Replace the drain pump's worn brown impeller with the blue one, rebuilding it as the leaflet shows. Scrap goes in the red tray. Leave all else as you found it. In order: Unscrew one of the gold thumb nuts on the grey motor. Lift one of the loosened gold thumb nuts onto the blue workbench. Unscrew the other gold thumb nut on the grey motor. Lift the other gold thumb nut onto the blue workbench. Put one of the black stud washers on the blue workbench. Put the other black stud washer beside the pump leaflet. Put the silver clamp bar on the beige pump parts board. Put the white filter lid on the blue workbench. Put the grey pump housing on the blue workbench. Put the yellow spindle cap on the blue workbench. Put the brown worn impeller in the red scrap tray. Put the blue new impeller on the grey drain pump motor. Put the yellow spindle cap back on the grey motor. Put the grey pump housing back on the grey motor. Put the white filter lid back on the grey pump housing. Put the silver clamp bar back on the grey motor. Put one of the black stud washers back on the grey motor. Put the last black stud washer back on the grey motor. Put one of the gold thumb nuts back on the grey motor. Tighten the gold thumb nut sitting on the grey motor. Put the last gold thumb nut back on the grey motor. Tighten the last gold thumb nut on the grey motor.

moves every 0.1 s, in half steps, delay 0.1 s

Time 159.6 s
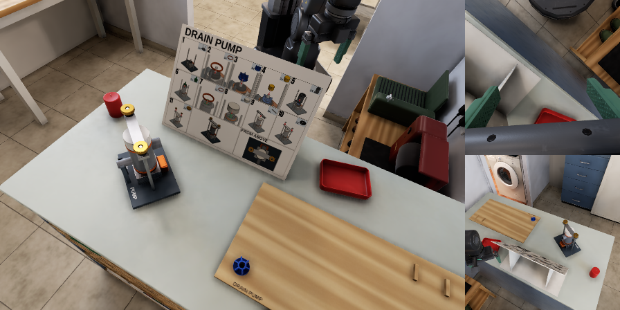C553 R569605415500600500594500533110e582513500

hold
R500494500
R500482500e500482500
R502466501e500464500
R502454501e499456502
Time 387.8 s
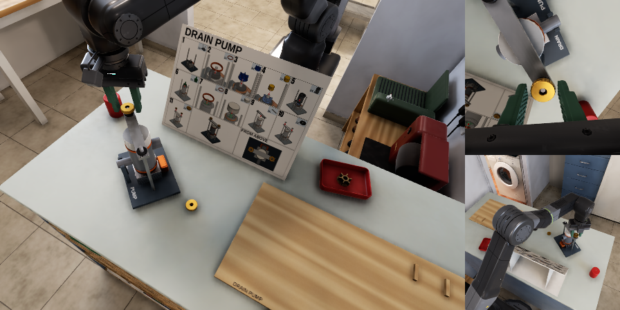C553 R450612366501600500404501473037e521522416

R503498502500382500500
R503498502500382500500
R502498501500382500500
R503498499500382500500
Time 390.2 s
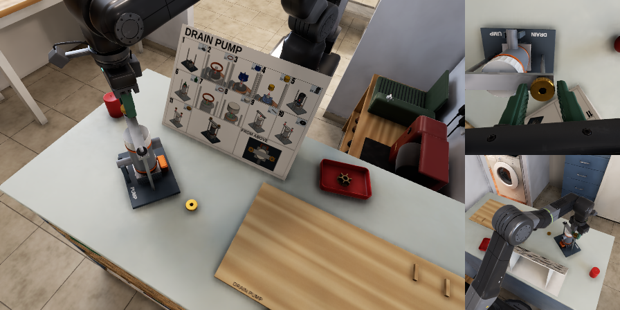C553 R450612366500600500446500584029e521522416

hold
hold
hold
R502498501500500500490
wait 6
R502498501499550502500
R502498501499600502500
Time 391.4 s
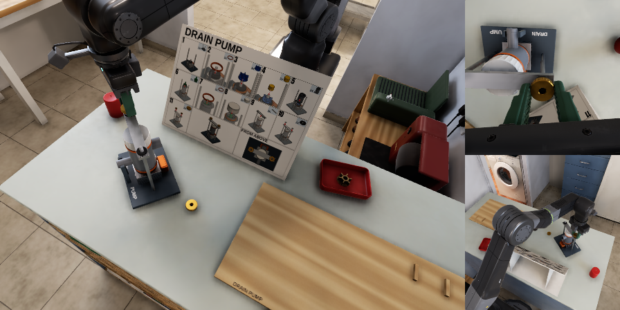C553 R450612366501600500458501591029e521522416

R502498501500618500500
R502498501500618500500
R501498503500618500500
R501498503500618500500
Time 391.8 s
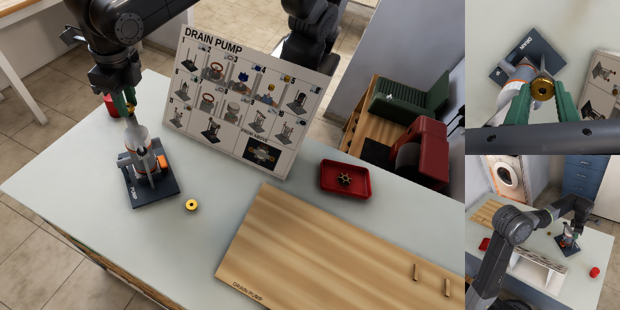C553 R450612365500600499534501594028e521522416

R501498503500618500500
R502498504500618500500
R502498504501618498500
R502498504501618498500
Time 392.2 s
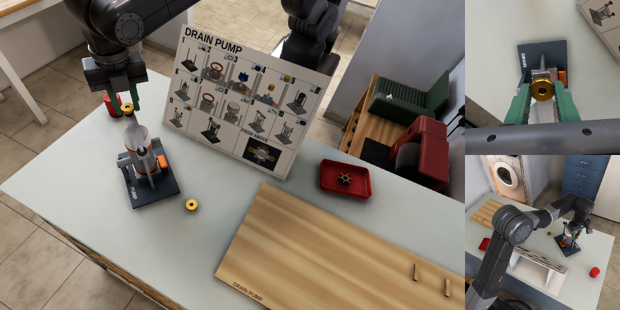C553 R450612365500600499595501532028e521522416

R504498505501618498500
R504498505501618498500
R504498505501618498500
R504498505501618498500
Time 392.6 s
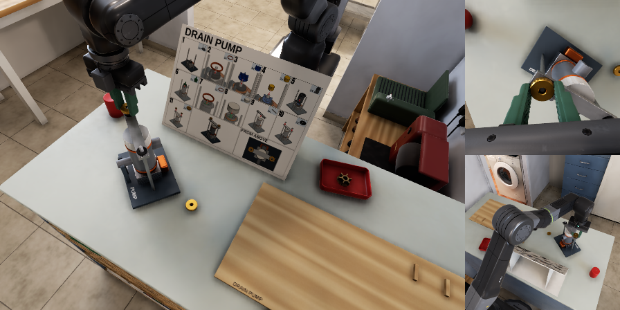C553 R449612365499600500577500437028e521522416

R505498503501618498500
R505498503501618498500
R505498503500618500500
R505498503500618500500
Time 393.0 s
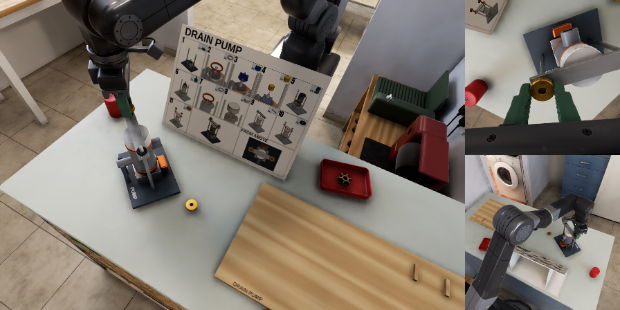C553 R449612365500600500510500401028e521522416

R506498502500618500500
R506498502498618499500
R506498502498618499500
R506498502500618500500
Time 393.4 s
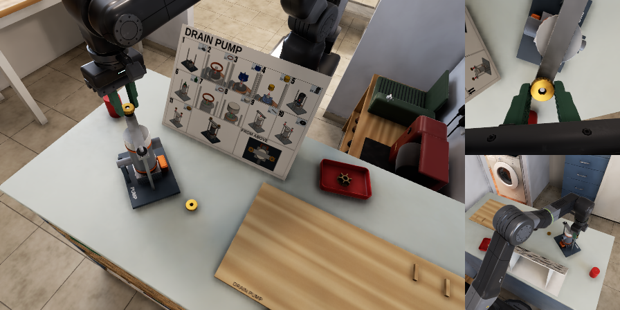C553 R449612366500600500428500430028e521522416

R504498501500618500500
R504498501500618500500
R504498501500618500500
R503498499500610500515
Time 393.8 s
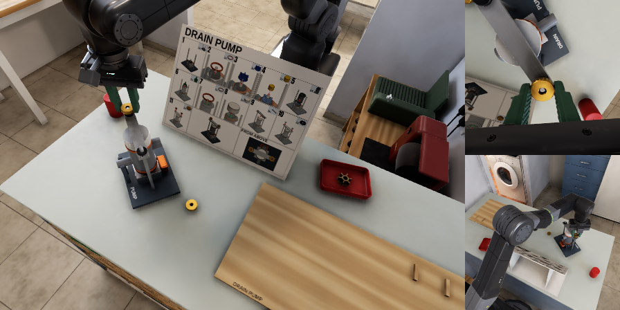C553 R450612366500600500403500523028e521522416

R503498499500568500509
R503498499500524500500
hold
hold
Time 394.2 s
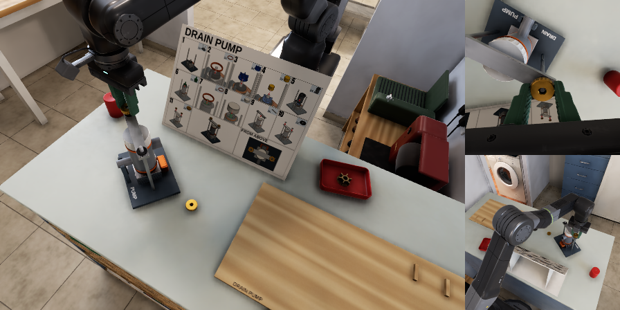C553 R450612366500600500414500552037e521522416

hold
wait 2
R502498501500450500500
R502498501500400500500
R503500502500384500500
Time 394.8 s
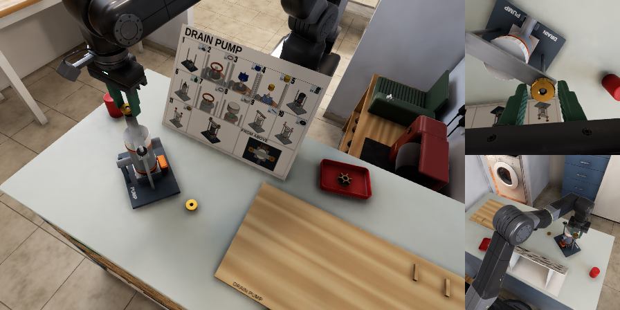C553 R450612365500600500404500528037e521522416

R503500502500384500500
R502498501500382500500
R502496501500382500500
R502498501498382499500
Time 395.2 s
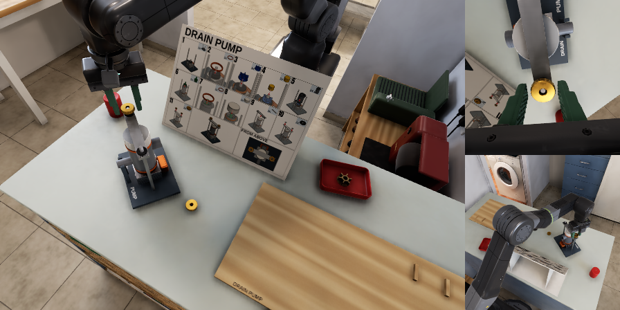C553 R450612366500600501412500452037e521522416

R504498501498382499500
R503498502500382500500
R502498501500382500500
R502498501500382500500
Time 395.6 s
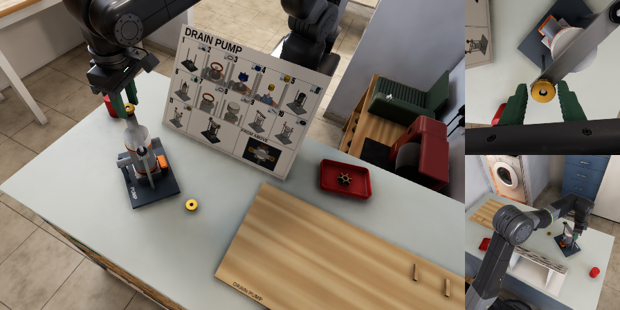C553 R450612366500600500482500402037e521522416

R502498501500382500500
R503498499500382500500
R503498499500382500500
R503498502500382500500
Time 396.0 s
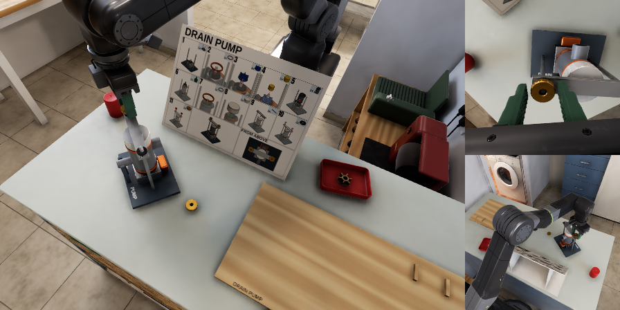C553 R450612365500600500574500433037e521522416

R503498502499382502500
R502498501499382502500
R502498501500382500500
R502498501500382500500
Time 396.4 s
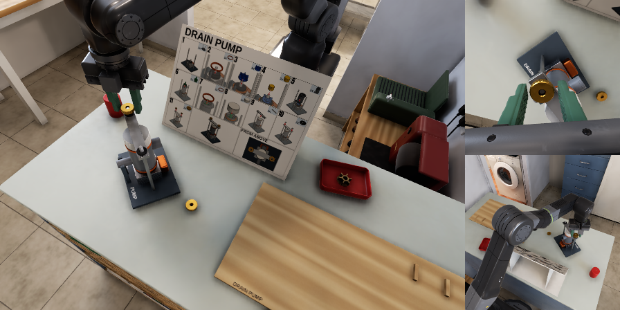C553 R450612366500600500599500516037e521522416

R502498501500382500500
R503498502500382500500
R504498501500382500500
R503498499500384500500
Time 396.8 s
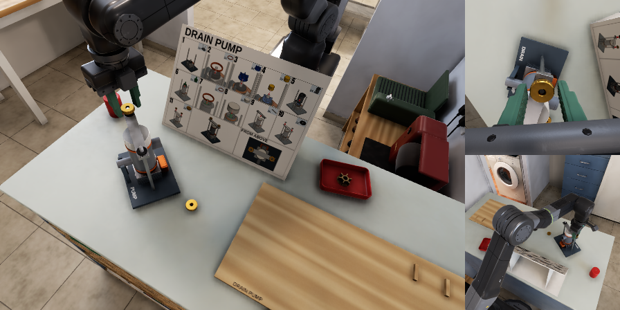C553 R450612366500600500549500587037e521522416

R502498501500384500500
R502498501500382500500
R503498502499390502484
R503498502499432502500
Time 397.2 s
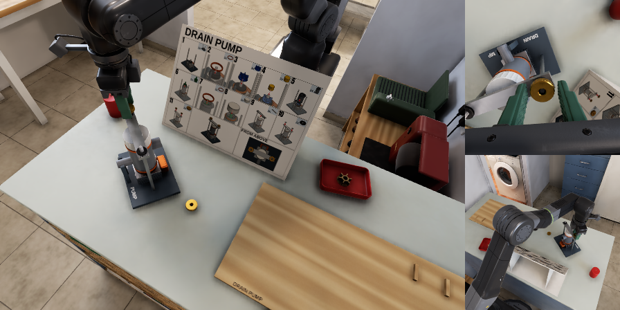C553 R450612366500600500474500596037e521522416

R503498502500476500500
hold
hold
hold
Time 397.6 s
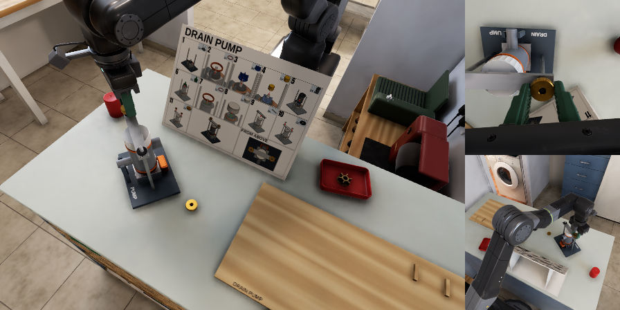C553 R450612366500600500446500584028e521522416

R502498501500500500491
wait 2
R502498501500550500500
R502500501500600500500
R502500501500616500500
R502500501500618500500
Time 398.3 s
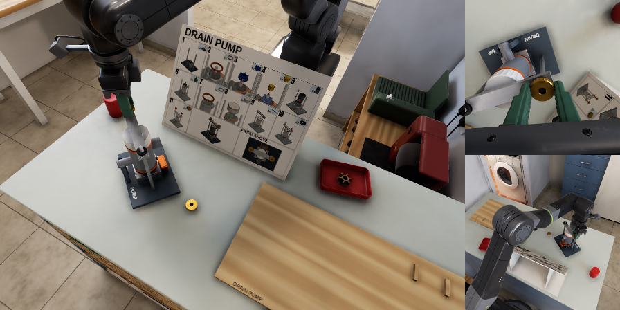C553 R450612365500600500502500600028e521522416

R502500501500618500500
R501500503500618500500
R501500503500618500500
R502500504500618500500
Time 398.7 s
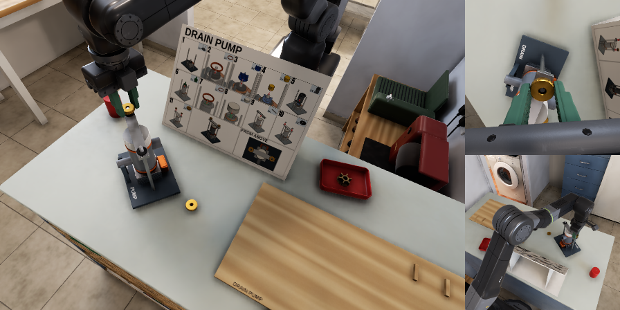C553 R450612365500600500579500561028e521522416

R502500504500618500500
R502500504500618500500
R502500504502618501500
R504500505502618501500
